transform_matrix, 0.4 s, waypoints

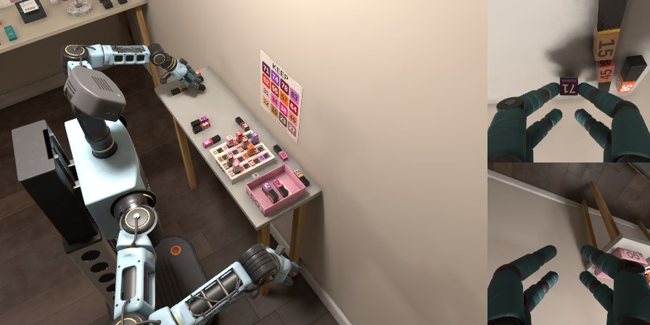R 374 -431 187, 41 22 -88, -48 88 0, 27, tips 19 -22 131, 19 21 131, -19 21 131, -19 -21 131. L 463 532 65, 59 -2 -81, 4 100 0, 18, tips 19 17 131, 19 -17 131, -19 -16 131, -19 16 131. Base. Camera 123 -836 1228, 23 58 -78, 91 -42 -4
right matrix: -0.778 -0.476 0.411 0.374 -0.421 0.879 0.222 -0.431 -0.467 0.000 -0.884 0.187; gripper: 0.027; thumb: 0.019 -0.022 0.131; index: 0.019 0.021 0.131; middle: -0.019 0.021 0.131; ring: -0.019 -0.021 0.131
left matrix: -0.810 0.036 0.586 0.463 0.030 0.999 -0.020 0.532 -0.586 0.001 -0.810 0.065; gripper: 0.018; thumb: 0.019 0.017 0.131; index: 0.019 -0.017 0.131; middle: -0.019 -0.016 0.131; ring: -0.019 0.016 0.131
base: 0.000 0.000 0.000

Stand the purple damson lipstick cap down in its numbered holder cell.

right matrix: -0.777 -0.476 0.411 0.374 -0.420 0.879 0.224 -0.432 -0.468 0.001 -0.884 0.186
left matrix: -0.785 0.278 0.554 0.478 0.227 0.961 -0.159 0.465 -0.576 0.001 -0.817 0.149; gripper: 0.014; thumb: 0.019 0.015 0.131; index: 0.019 -0.016 0.131
